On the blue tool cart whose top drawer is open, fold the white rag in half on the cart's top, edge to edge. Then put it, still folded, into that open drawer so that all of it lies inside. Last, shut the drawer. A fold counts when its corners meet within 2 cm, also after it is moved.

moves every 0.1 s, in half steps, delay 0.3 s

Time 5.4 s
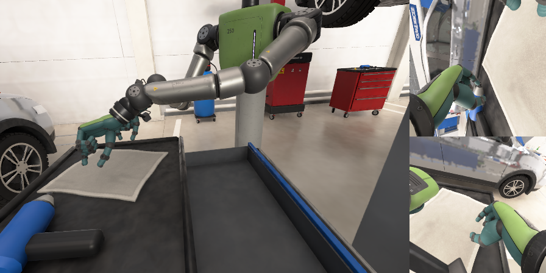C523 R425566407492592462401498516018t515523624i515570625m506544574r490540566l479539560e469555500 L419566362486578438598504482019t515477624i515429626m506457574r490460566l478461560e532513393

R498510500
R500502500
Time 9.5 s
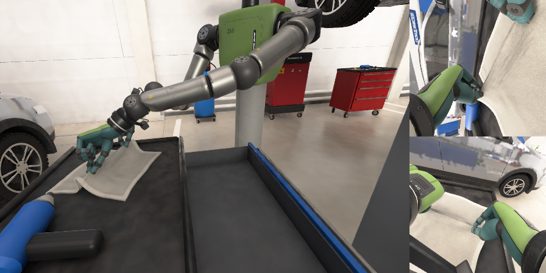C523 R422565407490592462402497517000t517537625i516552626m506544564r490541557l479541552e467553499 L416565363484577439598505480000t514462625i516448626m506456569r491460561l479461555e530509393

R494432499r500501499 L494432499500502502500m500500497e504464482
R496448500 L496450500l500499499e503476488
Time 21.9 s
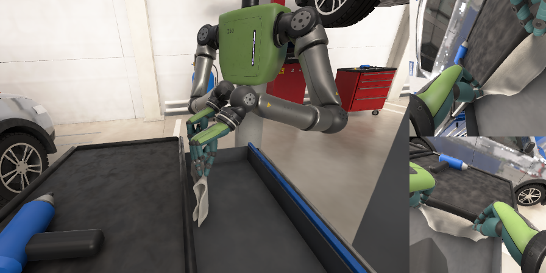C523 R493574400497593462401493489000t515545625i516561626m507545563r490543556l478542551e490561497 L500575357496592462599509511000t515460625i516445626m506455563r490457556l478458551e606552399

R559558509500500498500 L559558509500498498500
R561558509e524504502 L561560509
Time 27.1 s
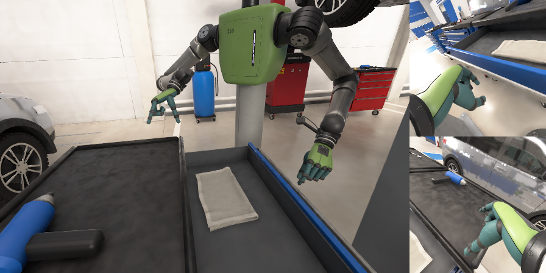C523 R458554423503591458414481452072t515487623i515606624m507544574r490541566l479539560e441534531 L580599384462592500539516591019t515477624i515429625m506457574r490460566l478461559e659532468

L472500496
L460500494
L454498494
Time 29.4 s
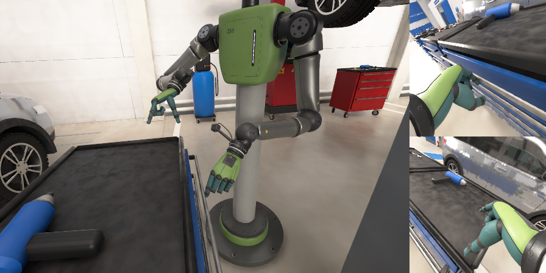C523 R458554423503591458414481452072t515487623i515606624m507544574r490541566l479539560e441534531 L500599372462592499538516591019t515477624i515429626m506456574r490460566l478461559e603565433

R498502500 L486500503
Li500491502
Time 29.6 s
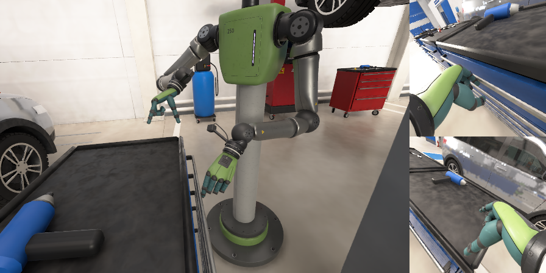C523 R458554423503591458414481452072t515487623i515606624m507544574r490541566l479539560e441534531 L498599371462593499537516591017t515477624i515434625m507456574r490460566l478461559e603565432

Lt500502501i500488502
L495500506t500507500i500481501
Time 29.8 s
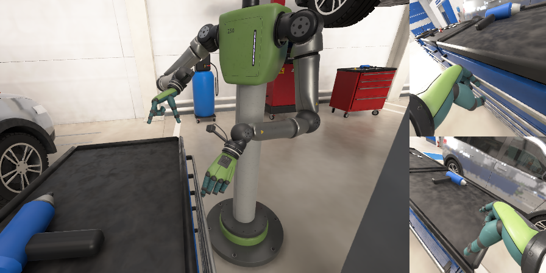C523 R458554423503591458414481452072t515487623i515606624m507544574r490541566l479539560e441534531 L498599370462593498537517591016t515477624i515436624m507456574r490460566l478461559e603565432

L507498507t500513500i501473500
L528492506t500516500i502466498
R500500500 L548482504t500518500i504462496
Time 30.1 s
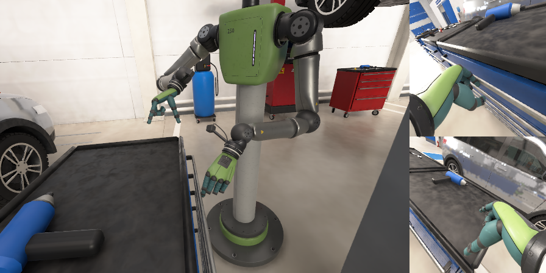C523 R458554423503591458414481452072t515487623i515606624m507544574r490541566l479539560e441534531 L498599371462592498537517591018t515478624i515434625m507456574r490460566l478461559e603565432

L562468505t500518500i504467492
L564452508t500518499i500489498
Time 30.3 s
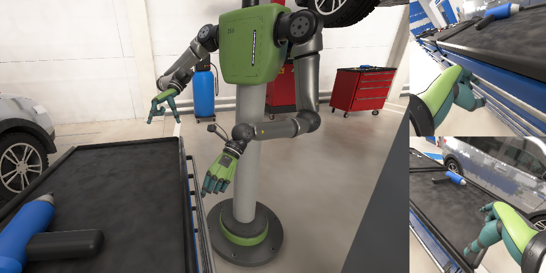C523 R458554423503591458414481452072t515487623i515606624m507544574r490541566l479539560e441534531 L500599372462592499538516591032t515486624i514421625m506456574r490460566l478461559e606564432

L553446509i497503502
L544446506i497510504
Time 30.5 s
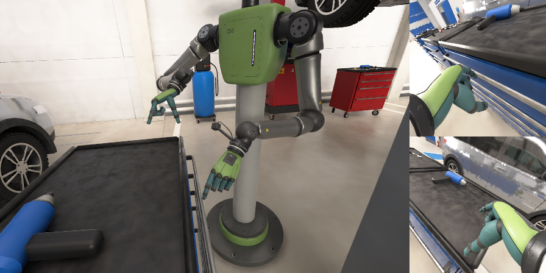C523 R458554423503591458414481452072t515487623i515606624m507544574r490541566l479539560e441534531 L506596373462592499538516591057t515497625i517394623m506456574r490460566l478461559e613563433

L530456503
L520470504i500503501
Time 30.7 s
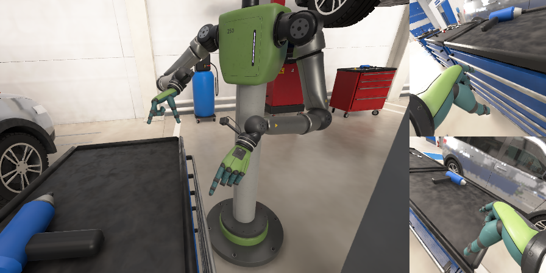C523 R458554423503591458414481452072t515487623i515606624m507544574r490541566l479539560e441534531 L512590373462592499538517591073t515509624i517385620m506456574r490460566l478461559e619561433

L510484503
L504496500
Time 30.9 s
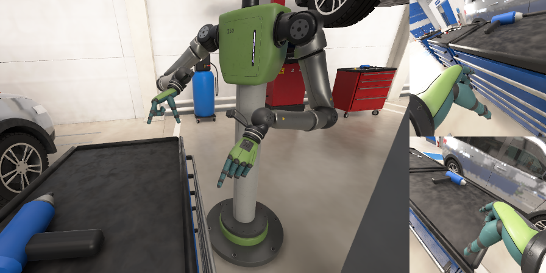C523 R458554423503591458414481452072t515487623i515606624m507544574r490541566l479539560e441534531 L517585374462592499538517591072t515512623i515393623m506456574r490460566l478461559e622560432

hold
hold
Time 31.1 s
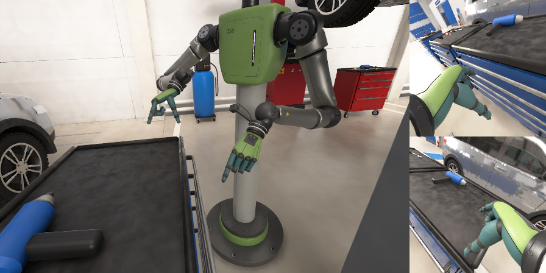C523 R458554423503591458414481452072t515487623i515606624m507544574r490541566l479539560e441534531 L518582374462592499538517591072t515512623i515394623m506456574r490460566l478461559e623560432

hold
hold
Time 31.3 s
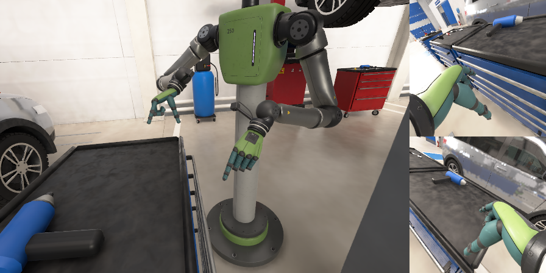C523 R458554423503591458414481452072t515487623i515606624m507544574r490541566l479539560e441534531 L519582374462592499538516591072t515512623i515394623m506456574r490460566l478461559e623560432

hold
hold
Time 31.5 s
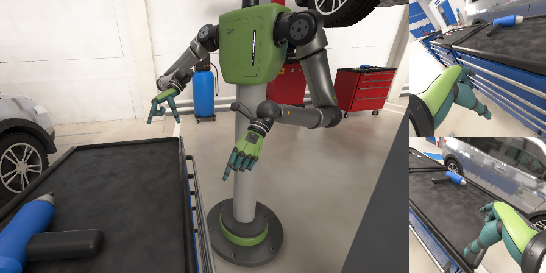C523 R458554423503591458414481452072t515487623i515606624m507544574r490541566l479539560e441534531 L519582374462592499538516591072t515512623i515394623m506456574r490460566l478461559e623560432

hold
hold
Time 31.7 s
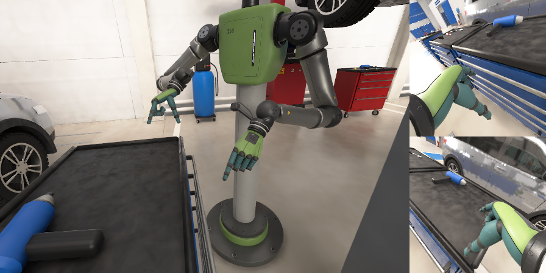C523 R458554423503591458414481452072t515487623i515606624m507544574r490541566l479539560e441534531 L519582374462592499538516591072t515512623i515394623m506456574r490460566l478461559e623560432

hold
hold
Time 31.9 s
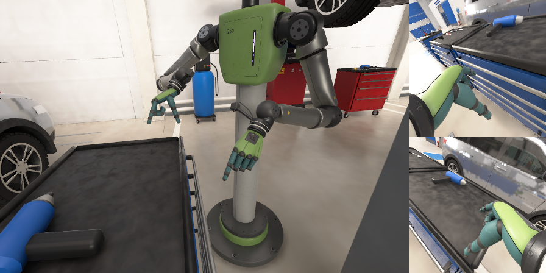C523 R458554423503591458414481452072t515487623i515606624m507544574r490541566l479539560e441534531 L519582374462592499538516591072t515512623i515394623m506456574r490460566l478461559e623560432

done
